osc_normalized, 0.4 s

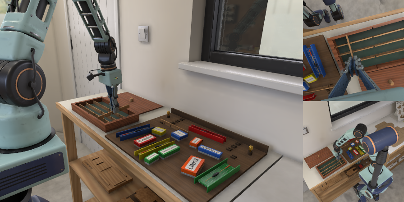R 427 219 67, 11 1 -99, -4 100 0, 3. Base. Camera -46 -588 433, 61 72 -34, 76 -65 1

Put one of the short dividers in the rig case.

[0.003, 0.006, -0.049, -0.004, 0.094, -0.018, 1.00, 0.000, 0.000, 0.000]
